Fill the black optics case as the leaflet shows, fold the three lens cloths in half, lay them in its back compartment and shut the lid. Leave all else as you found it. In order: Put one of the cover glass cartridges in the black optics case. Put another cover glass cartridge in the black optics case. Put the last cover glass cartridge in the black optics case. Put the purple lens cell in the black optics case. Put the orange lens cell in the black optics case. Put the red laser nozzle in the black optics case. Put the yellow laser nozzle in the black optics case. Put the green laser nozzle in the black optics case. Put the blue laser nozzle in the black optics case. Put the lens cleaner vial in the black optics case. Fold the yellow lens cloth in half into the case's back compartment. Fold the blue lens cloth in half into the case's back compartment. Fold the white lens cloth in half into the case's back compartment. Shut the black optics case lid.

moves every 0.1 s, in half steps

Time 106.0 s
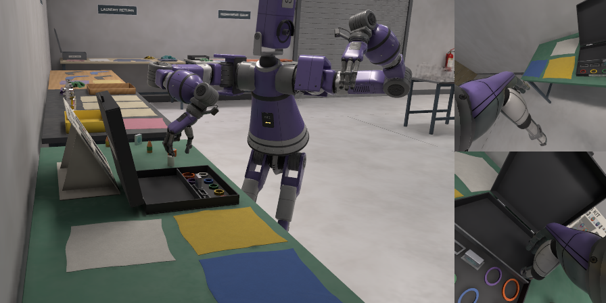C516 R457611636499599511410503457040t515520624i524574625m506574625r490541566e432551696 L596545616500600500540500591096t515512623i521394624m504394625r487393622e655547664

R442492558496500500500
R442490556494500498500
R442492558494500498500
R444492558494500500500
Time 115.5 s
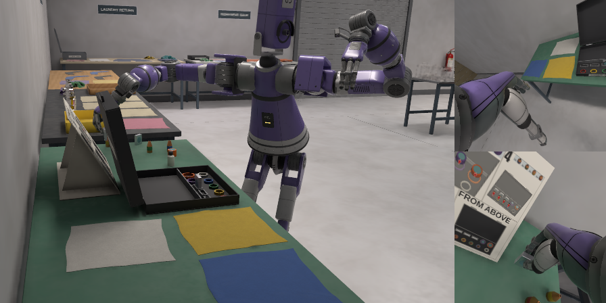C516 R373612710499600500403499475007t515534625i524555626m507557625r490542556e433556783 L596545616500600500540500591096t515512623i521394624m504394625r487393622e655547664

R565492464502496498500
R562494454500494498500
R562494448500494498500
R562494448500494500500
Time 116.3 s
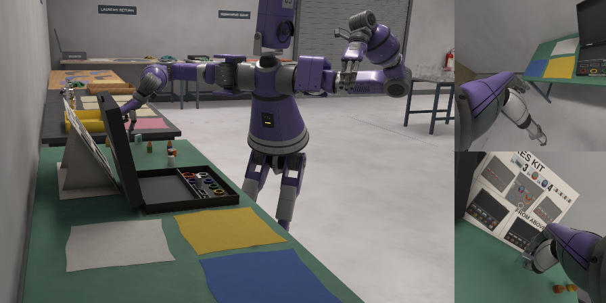C516 R400609690500600500405500467007t515534625i524555626m507557625r490542556e428555774 L596545616500600500540500591096t515512623i521394624m504394625r487393622e655547664

R560496448500492500500
R560496446500492498500
R560494446500494498500
R562494446502494500500
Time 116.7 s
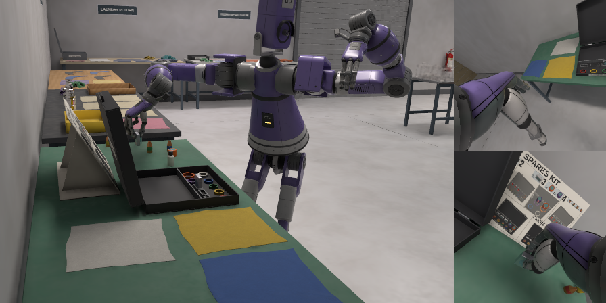C516 R413608678500600500407500463007t516534625i524556626m506557625r490543556e423554763 L596545616500600500540500591096t515512623i521394624m504394625r487393622e655547664

R562496446502494500500
R560496448500494500500e485492426
R560496446e487486424
R558494444500496500500
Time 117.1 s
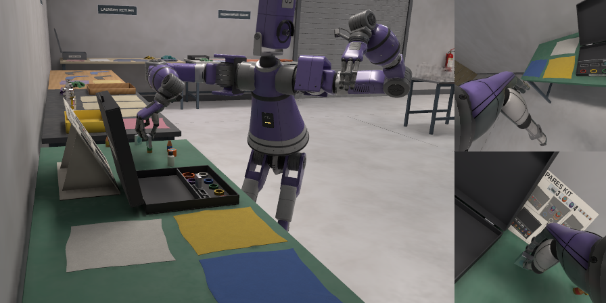C516 R426607667500600500409500459007t516534625i524556626m506557625r490543556e420553747 L596545616500600500540500591096t515512623i521394624m504394625r487393622e655547664

R556498442500498498500
R554498440t502516495m499494497
R554500438500502500500
R550502438500504500500e513494409
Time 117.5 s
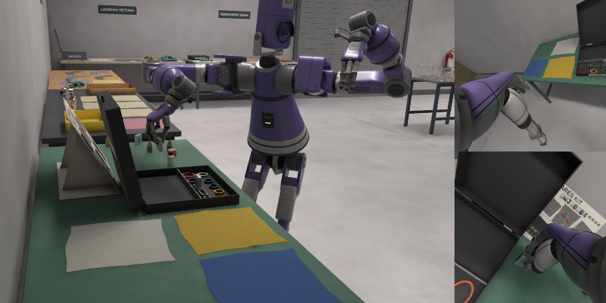C516 R438607654500600500409500459007t515534625i524556626m506557625r490543556e420552728 L596545616500600500540500591096t515512623i521394624m504394625r487393622e655547664

R550502438500504500500e519492411
R550502436500506500500
R550502436500506500500
R552502434498504500500
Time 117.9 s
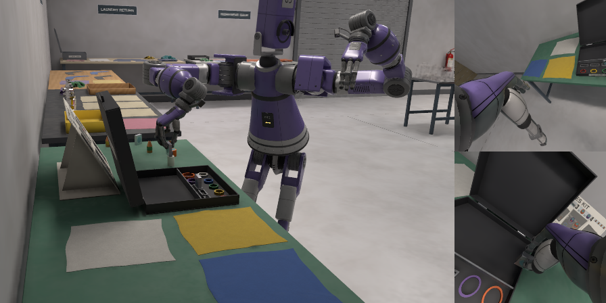C516 R448607640500600501407500463007t515534625i524556626m506557625r490543556e425551709 L596545616500600500540500591096t515512623i521394624m504394625r487393622e655547664

R552502436498504500500
R550502438500506500500e543498422
R550502436500506500500e547496426
R550500436498504500500e552500430
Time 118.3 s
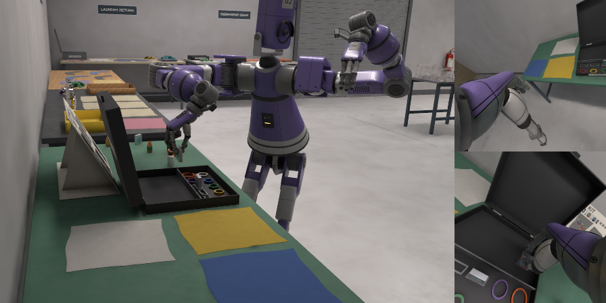C516 R459608627500600501406500467007t515534625i524556626m506557625r490543556e434552692 L596545616500600500540500591096t515512623i521394624m504394625r487393622e655547664

R552500434498504500500
R552502436500504500500
R550500436500506500500
R550502436498506500500
